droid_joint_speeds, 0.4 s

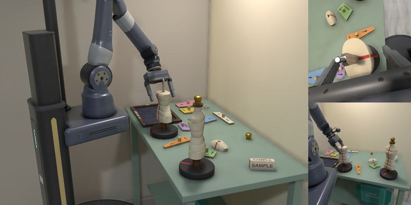R joints 1 18 123 136 -50 125, 324 -122 187, -4 -53 -85, -100 7 0, 102. Torso joints 487. Base. Camera -508 -1314 638, 52 79 -31, 83 -56 -2

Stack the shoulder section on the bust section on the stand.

[-0.02, -0.02, -0.01, 0.02, -0.03, -0.01, 0.01, 0.000, 0.000, 0.000, 0.000]
